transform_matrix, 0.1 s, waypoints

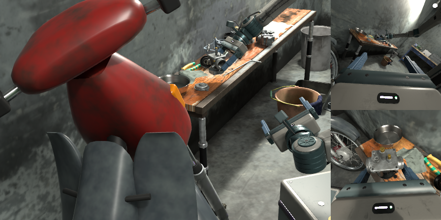R 352 -621 579, 77 16 -62, 19 -98 -2, 87. L 400 55 684, -18 -98 1, -84 16 52, 108. Camera 939 1084 1264, -18 -88 -44, -97 23 -5
right matrix: 0.607 0.195 0.770 0.352 0.107 -0.981 0.164 -0.621 0.788 -0.017 -0.616 0.579; gripper: 0.087
left matrix: 0.512 -0.840 -0.178 0.400 -0.082 0.158 -0.984 0.055 0.855 0.519 0.012 0.684; gripper: 0.108

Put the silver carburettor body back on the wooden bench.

right matrix: 0.606 0.178 0.776 0.358 0.106 -0.984 0.144 -0.636 0.789 -0.005 -0.615 0.535; gripper: 0.077
left matrix: 0.520 -0.837 -0.172 0.400 -0.071 0.158 -0.985 0.056 0.851 0.524 0.023 0.684
